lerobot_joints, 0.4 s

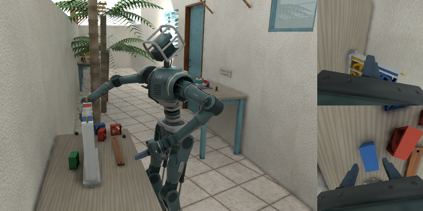R joints 72 59 -103 65 -86 61 97, 478 -481 137, -1 0 -100, -100 2 1, 64. L joints 28 87 -85 120 -70 -38 49, 402 346 225, 91 -24 -34, 33 -10 94, 0. Torso joints 491. Base. Camera 880 1500 865, -45 -85 -27, -89 47 0
{"right_j1.pos": 72.3, "right_j2.pos": 59.3, "right_j3.pos": -102.6, "right_j4.pos": 64.7, "right_j5.pos": -86.4, "right_j6.pos": 61.5, "right_j7.pos": 96.9, "right_grip.pos": 58, "left_j1.pos": 27.9, "left_j2.pos": 87.5, "left_j3.pos": -84.8, "left_j4.pos": 119.7, "left_j5.pos": -69.5, "left_j6.pos": -37.8, "left_j7.pos": 48.9, "left_grip.pos": 0, "t1.pos": 491.2, "forward.pos": 0.0, "left.pos": 0.0, "turn_left.pos": 0.0}

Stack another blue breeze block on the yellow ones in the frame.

{"right_j1.pos": 69.8, "right_j2.pos": 57.1, "right_j3.pos": -102.3, "right_j4.pos": 60.9, "right_j5.pos": -85.4, "right_j6.pos": 59.5, "right_j7.pos": 95.7, "right_grip.pos": 58, "left_j1.pos": 28.0, "left_j2.pos": 87.4, "left_j3.pos": -84.7, "left_j4.pos": 119.6, "left_j5.pos": -69.3, "left_j6.pos": -37.6, "left_j7.pos": 48.8, "left_grip.pos": 0, "t1.pos": 491.2, "forward.pos": -0.1, "left.pos": -0.2, "turn_left.pos": 0.0}
